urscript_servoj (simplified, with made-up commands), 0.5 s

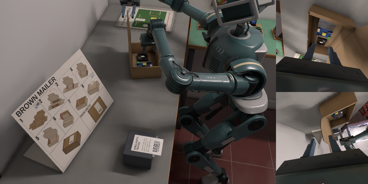R joints 90 59 -62 60 -49 96 -62, 534 -343 198, 16 82 -55, -98 21 4, 44. L joints 103 15 -79 93 -78 76 -2, 429 -86 143, 9 -44 -89, 99 14 3, 44. Torso joints 262. Base. Camera 539 1081 946, -3 -73 -69, -100 4 1
right: servoj([1.5635, 1.0276, -1.0788, 1.0513, -0.8504, 1.6730, -1.0907])
right: rq_move(153)
left: servoj([1.7900, 0.2634, -1.3842, 1.6301, -1.3541, 1.3271, -0.0262])
left: rq_move(153)
set_torso([0.262])
set_base([0.000, 0.000, 0.0000])

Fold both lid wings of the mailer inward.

right: servoj([1.5643, 1.0262, -1.0790, 1.0479, -0.8516, 1.6746, -1.0915])
left: servoj([1.6771, 0.8098, -1.2394, 1.9732, -1.2597, 1.1604, -0.1106])
set_base([0.000, 0.000, -0.0001])
